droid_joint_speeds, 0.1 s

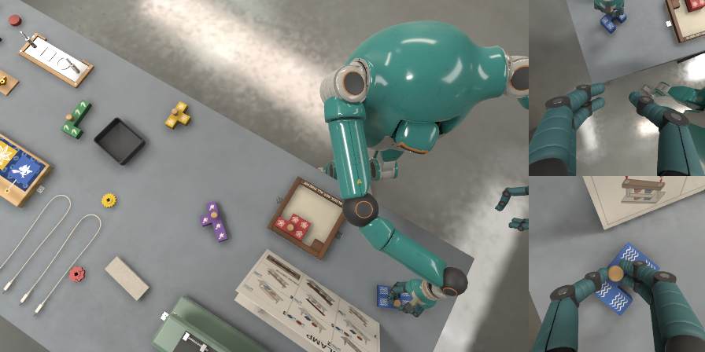R joints 88 19 -70 55 -125 93 20, 611 -85 45, 23 -34 -91, -84 -55 -1, 13, tips 0 -19 145, 12 11 146, -12 12 146. L joints 67 66 -19 125 -83 99 -75, 399 172 280, 22 -35 -91, -83 -55 1, 34, tips 0 26 146, 12 -25 147, -12 -25 147. Torso joints 472. Base. Camera 526 -491 1283, -27 2 -96, 8 100 0

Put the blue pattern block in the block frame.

[0.00, 0.00, 0.00, 0.00, 0.00, 0.00, 0.00, 1.00, 0.000, 0.019, -0.015, 0.000, -0.015, -0.013, 0.000, -0.018, -0.018, 0.00, 0.00, 0.00, 0.00, 0.00, 0.00, 0.00, 0.73, 0.000, 0.000, 0.000, 0.000, 0.000, 0.000, 0.000, 0.000, 0.000, 0.000, 0.000, 0.000, 0.00]
